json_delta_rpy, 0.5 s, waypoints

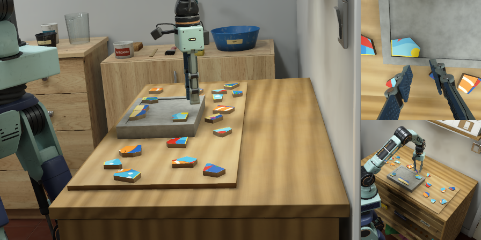R 524 244 104, 0 0 -100, -75 66 0, 38. Base. Camera 1460 -954 491, -61 74 -29, 78 62 -7

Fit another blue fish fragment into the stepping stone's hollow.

{"arm": {"position": {"x": 15.6, "y": 77.1, "z": -24.7}, "rotation": {"roll": 0.1, "pitch": 0.1, "yaw": 31.5}}}
